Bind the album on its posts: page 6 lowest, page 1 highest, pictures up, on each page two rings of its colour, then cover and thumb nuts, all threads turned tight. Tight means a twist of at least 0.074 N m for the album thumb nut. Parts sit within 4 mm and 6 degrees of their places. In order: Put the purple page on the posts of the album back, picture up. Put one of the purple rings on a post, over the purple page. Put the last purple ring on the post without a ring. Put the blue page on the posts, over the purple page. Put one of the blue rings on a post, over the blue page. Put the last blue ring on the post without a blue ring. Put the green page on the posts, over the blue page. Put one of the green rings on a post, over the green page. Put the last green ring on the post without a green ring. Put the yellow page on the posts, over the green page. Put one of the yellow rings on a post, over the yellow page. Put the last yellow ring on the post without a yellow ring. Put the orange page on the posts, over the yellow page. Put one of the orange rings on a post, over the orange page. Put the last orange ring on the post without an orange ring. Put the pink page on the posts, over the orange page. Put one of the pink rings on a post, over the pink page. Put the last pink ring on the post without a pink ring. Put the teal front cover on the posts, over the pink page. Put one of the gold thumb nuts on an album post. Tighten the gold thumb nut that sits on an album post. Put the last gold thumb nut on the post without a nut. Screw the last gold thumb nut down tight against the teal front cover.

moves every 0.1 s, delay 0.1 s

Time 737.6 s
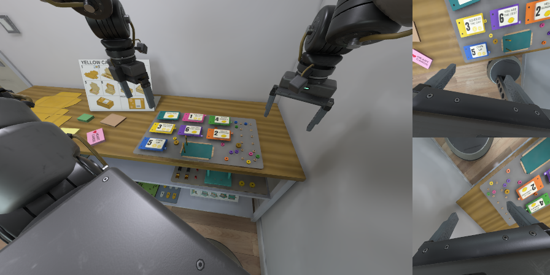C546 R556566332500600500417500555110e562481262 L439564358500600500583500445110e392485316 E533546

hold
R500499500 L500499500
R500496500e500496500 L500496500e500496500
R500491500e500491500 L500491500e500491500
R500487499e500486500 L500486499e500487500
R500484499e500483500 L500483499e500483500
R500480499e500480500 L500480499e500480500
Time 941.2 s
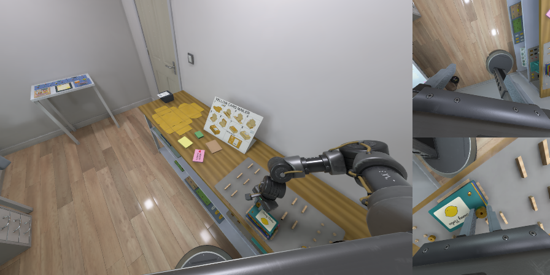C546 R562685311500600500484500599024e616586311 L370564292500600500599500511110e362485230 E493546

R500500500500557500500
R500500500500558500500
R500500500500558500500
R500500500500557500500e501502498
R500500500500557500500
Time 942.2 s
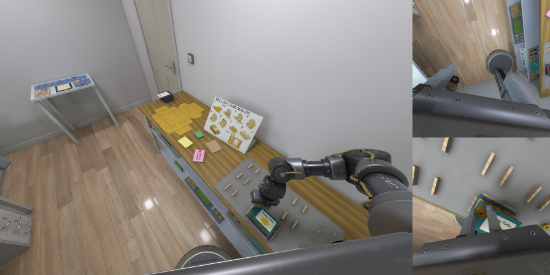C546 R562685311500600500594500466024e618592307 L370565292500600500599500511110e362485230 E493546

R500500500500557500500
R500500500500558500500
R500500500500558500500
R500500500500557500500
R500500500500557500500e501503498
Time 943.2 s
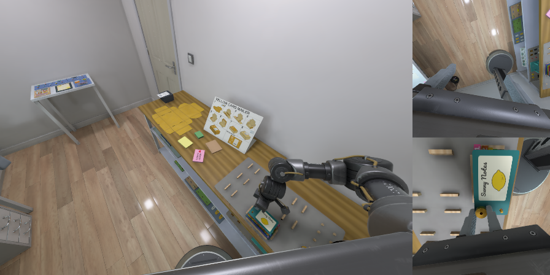C546 R562685311500600500425500434024e619595304 L370564292500600500599500511110e362485230 E493546

R500500500500557500500
R500500500500554500510
R500500500500534500507
R500500500500514500500
hold
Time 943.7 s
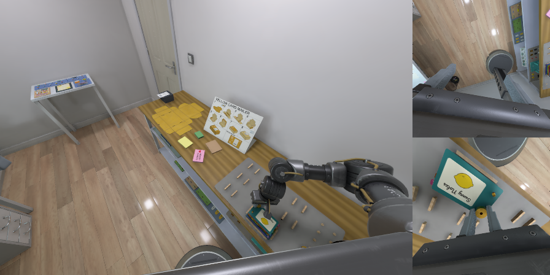C546 R562686311500600500400500510033e619597302 L370565292500600500599500511110e362486230 E493546

R500500500500496500500
R500500499500476500500
R500500499500456500500e500495504
R500500500500445500500
R500499500500443500500
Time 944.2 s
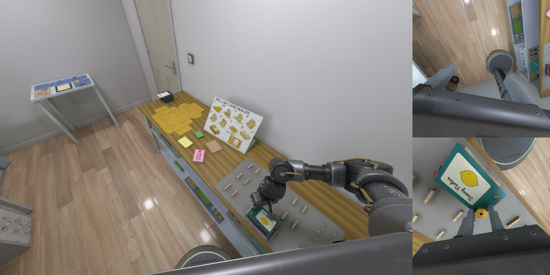C546 R562686311500600500405500469031e619596304 L370565292500600500599500511110e362485230 E493546

R499499500500443500500
R500500500500443500500
R500500500500443500500e500495504
R500500500500443500500
R500500500500442500500
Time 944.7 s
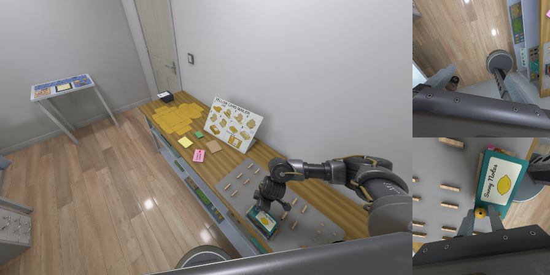C546 R562685311500600500478500402031e618594305 L370565292500600500599500511110e362486230 E493546

R500500500500443500500
R500500500500443500500e499494505
R500500500500443500500
R500500500500443500500
R500500500500443500500
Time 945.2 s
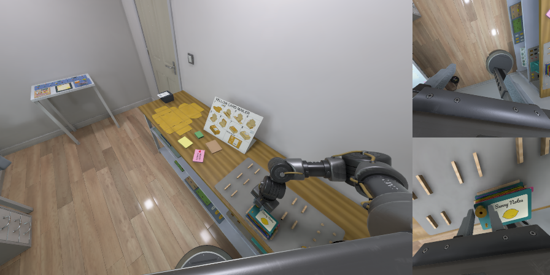C546 R562686311500600500573500432031e618592307 L370565292500600500599500511110e362486230 E493546

R500500500500443500500
R500500500500443500500
R500500499500443500500e499494505
R500499500500443500500
R500499500500442500500
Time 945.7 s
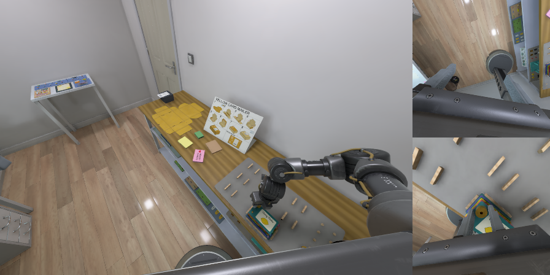C546 R562686311500600500596500528031e617589309 L370565292500600500599500511110e362486230 E493546

R500500500500443500500
R501500500500443500500
R501500500500443500500e499494504
R500500500500442500500
R500500500500443500500
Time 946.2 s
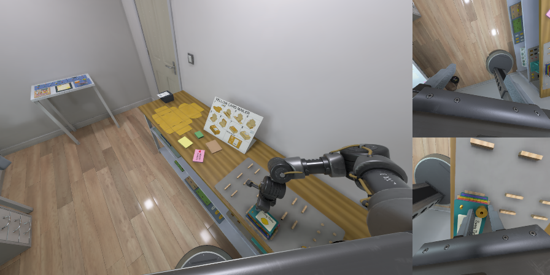C546 R562685311500600500524500597031e616587311 L370565292500600500599500511110e362485230 E493546

R500500500500443500500
R500500500500443500500
R500500500500443500500e497493506
R500500500500447500500
R500499500500466500500
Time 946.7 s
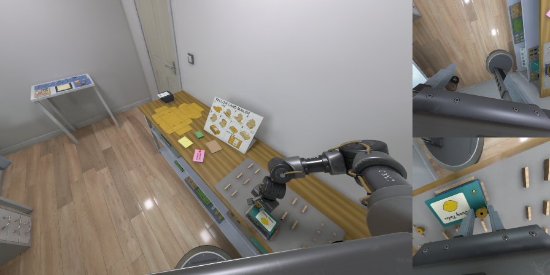C546 R562686311500600500429500571031e615584313 L370565292500600500599500511110e362486230 E493546

R500500500499487500500
hold
R500500500500500500490
hold
hold
